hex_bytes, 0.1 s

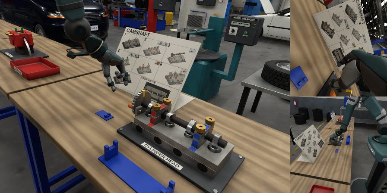R -72 306 688, 33 92 -22, 56 0 83, 32, tips 15 14 124, 15 79 125, 6 43 74. Base. Camera 1279, 3 45 89, 100 -7 0

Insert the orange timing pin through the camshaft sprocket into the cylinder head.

done
